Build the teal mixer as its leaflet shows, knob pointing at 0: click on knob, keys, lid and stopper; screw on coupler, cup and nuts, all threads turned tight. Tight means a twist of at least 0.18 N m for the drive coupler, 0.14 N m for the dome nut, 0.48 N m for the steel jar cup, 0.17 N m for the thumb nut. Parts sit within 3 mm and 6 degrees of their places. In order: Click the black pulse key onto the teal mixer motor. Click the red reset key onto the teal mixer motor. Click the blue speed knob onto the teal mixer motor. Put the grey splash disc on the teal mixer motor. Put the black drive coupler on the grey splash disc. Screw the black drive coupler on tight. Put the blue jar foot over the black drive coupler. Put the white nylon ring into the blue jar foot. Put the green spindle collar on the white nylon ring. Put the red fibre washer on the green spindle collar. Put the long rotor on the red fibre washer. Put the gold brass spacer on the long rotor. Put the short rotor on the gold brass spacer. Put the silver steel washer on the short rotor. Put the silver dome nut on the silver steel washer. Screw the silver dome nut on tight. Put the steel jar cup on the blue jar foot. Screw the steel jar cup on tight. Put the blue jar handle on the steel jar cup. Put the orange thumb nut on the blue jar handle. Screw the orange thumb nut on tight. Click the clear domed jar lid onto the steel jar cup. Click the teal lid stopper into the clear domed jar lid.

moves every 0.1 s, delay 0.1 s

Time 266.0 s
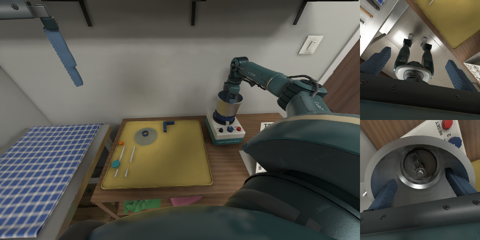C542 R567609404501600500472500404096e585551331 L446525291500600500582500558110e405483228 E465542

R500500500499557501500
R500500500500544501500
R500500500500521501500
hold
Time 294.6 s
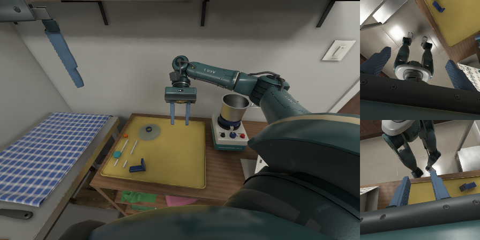C542 R498583333497565424400499504040e565552339 L446525291500600500582500558110e404483228 E465542

hold
hold
hold
hold
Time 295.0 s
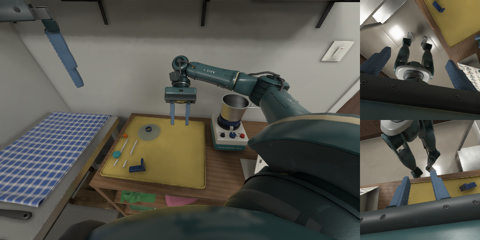C542 R498583333497565424400500503040e566552339 L446525291500600500582500558110e405483228 E465542

hold
hold
hold
R495510500503498510500
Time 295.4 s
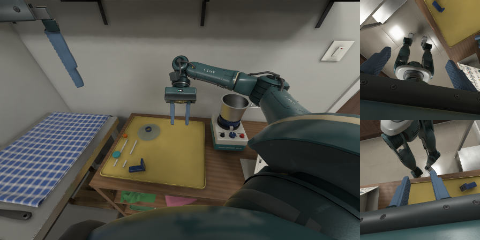C542 R498583333497565424400500503040e566552339 L446525291500600500582500558110e405483228 E465542

R489520500507495521500
R487525501509493526500
R486526501511493528500
R485527501512493529500
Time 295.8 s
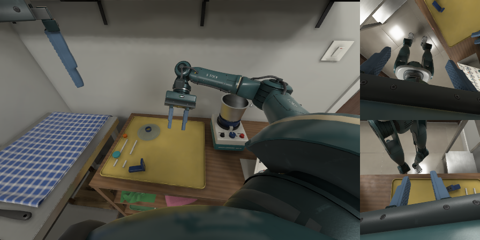C542 R494590333485569429404474496040e570555338 L446525291500600500582500558110e405483228 E465542

R485527501513492528500
R486527501514492528500
R486526502515493528500
R486525501516493527500
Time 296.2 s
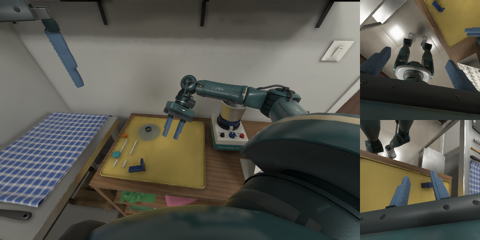C542 R487604334459569441429435474040e578561332 L446525291500600500582500558110e405483228 E465542

R486525501517493526500
R486526502519493525500
R487526502519494525500
R488525502520494525500
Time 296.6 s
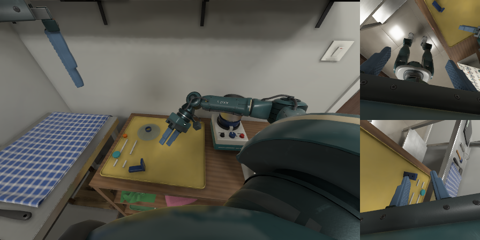C542 R482614334441564451457424452040e582566329 L446525291500600500582500558110e405483228 E465542

R489526502521495524500
R490525502522495523500
R490525501522496523500
R491526502523497523500
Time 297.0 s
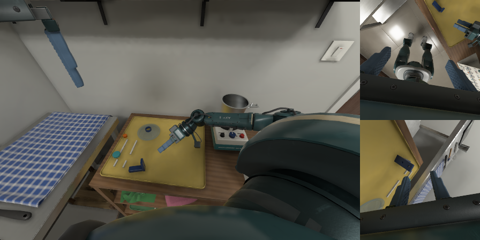C542 R477625335422552464490433427040e584574323 L446525291500600500582500558110e405483228 E465542

R493526502524497522500
R494525502525498521500
R495525502525500521500
R497526502525501520500
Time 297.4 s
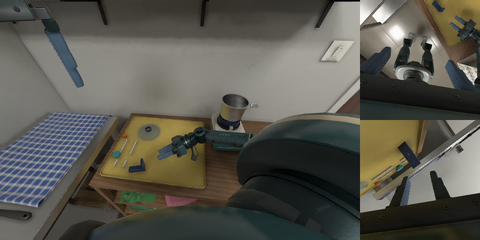C542 R473638335408531477512468406040e581593308 L446525291500600500582500558110e405483228 E465542

R498525501524502518500
R493517500517501512500
R489508499508500505500
R492503500503500502500
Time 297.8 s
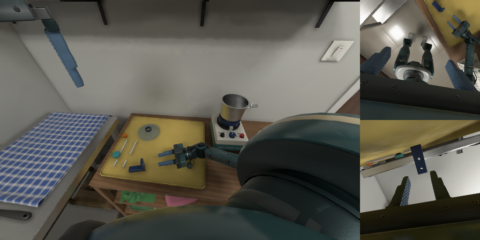C542 R471646336402515485514497401040e575604299 L446525291500600500582500558110e405483228 E465542

hold
hold
R500499500
R498499500
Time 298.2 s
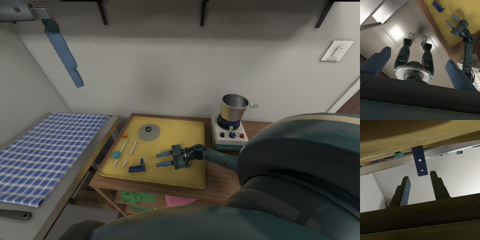C542 R469647336402513486514500401040e572605298 L446525291500600500582500558110e405483228 E465542

R490499499500497499500
R482499497500494499500
R482502497499495499500
R484505496499497500500
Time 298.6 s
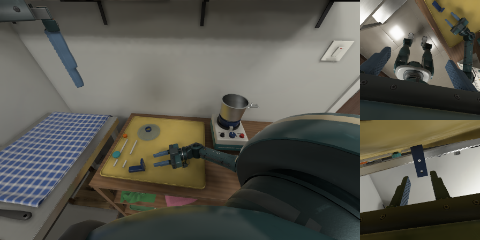C542 R464647335403514480520500402040e567605301 L446525291500600500582500558110e405483228 E465542

R480505495
R475504495
R478504495
R484502497
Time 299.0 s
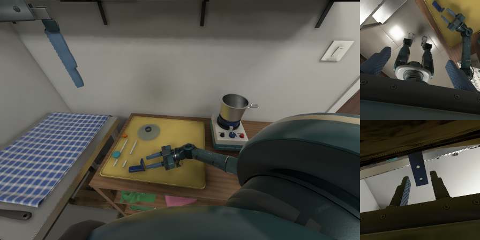C542 R456649333403514478522500402040e561607302 L446525291500600500582500558110e405483228 E465542

R493501498
R498500499
hold
R500500500500500500477
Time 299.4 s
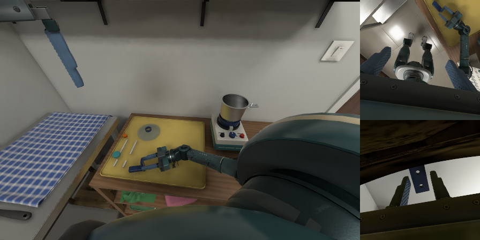C542 R452649332403514479522500402040e558608302 L446525291500600500582500558110e405483228 E465542

hold
hold
hold
hold
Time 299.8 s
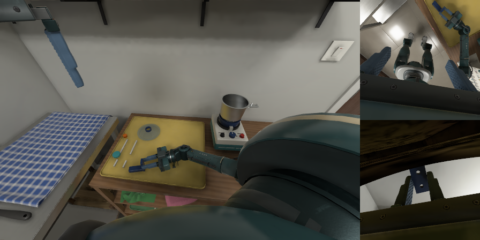C542 R452649332403514479522500402027e558608302 L446525291500600500582500558110e405483228 E465542

hold
R500491500
R500481500500500499500
R504469500500500496500
R509460500500500493500
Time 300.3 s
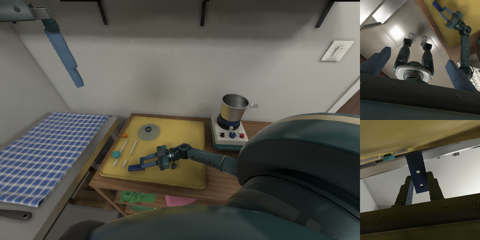C542 R452645332403515479522500402027e561607303 L446525291500600500582500558110e405483228 E465542

R521456500500500489500e542461529
R533457501500500487500e547449531
R543462501500499487500
R549468500500499487500
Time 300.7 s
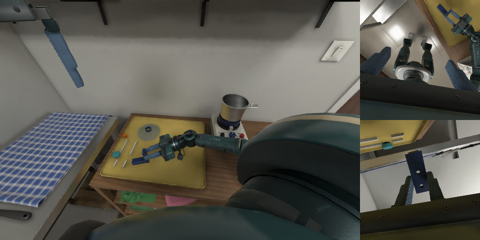C542 R461627333407530480520497402027e579590314 L446525291500600500582500558110e405483228 E465542

R552474500500500486500
R555478501500500486500
R557481502500500487500
R557482503500500487500
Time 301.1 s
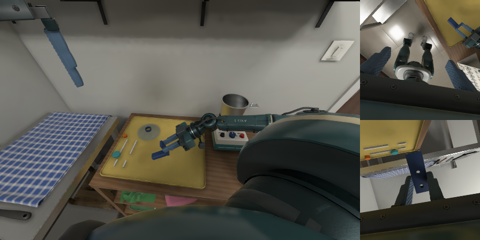C542 R487614334416551481518493402027e600556316 L446525291500600500582500558110e405483228 E465542

R557483504500500486500
R557483506500500486500
R557482509500500486500
R557481513501501486500
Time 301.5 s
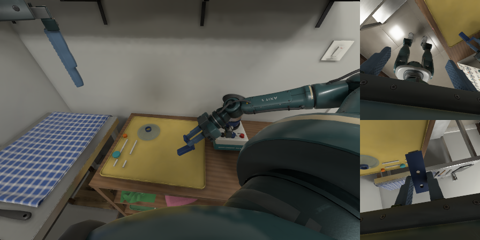C542 R510607335427566482515490402027e605532312 L446525291500600500582500558110e405483228 E465542

R557481517501501486500
R556482519500501487500
R555482522500501487500
R554481525501501486500
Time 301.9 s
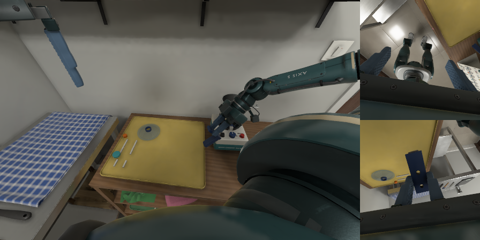C542 R538598343444581484510487401027e605508301 L446525291500600500582500558110e405483229 E465542

R553481528502501486500
R552481530501501486500
R550482531501501486500
R549482534502502486500
